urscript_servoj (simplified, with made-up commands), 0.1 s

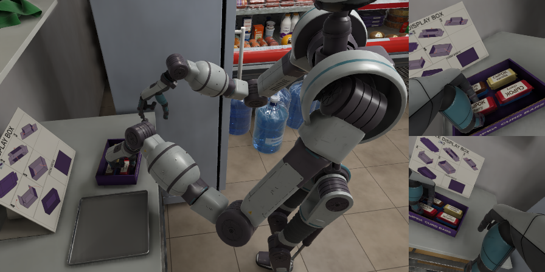R joints 34 27 -20 113 27 -88 27, 670 -175 140, -2 10 -99, 100 8 -1, 56, tips 22 6 153, 21 110 155, 9 54 93. L joints 37 14 -29 96 11 -81 44, 737 65 43, -2 -18 -98, -98 -18 5, 13, tips 21 -34 153, 24 -81 155, 9 -54 84. Torso joints 557. Base. Camera 276 881 948, 12 -75 -65, -99 -15 -1
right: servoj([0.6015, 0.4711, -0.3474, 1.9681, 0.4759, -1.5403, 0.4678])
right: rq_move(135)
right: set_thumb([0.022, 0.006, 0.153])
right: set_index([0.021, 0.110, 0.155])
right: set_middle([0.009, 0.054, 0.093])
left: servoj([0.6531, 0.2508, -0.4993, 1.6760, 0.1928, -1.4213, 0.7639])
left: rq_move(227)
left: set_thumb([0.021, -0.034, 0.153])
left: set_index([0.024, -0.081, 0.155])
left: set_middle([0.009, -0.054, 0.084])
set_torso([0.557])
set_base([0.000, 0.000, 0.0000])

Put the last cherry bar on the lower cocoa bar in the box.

right: rq_move(136)
right: set_index([0.021, 0.111, 0.155])
right: set_middle([0.008, 0.054, 0.093])
left: servoj([0.6554, 0.2490, -0.5014, 1.6751, 0.1845, -1.4325, 0.7699])
left: rq_move(234)
left: set_thumb([0.022, -0.035, 0.153])
left: set_index([0.024, -0.080, 0.155])
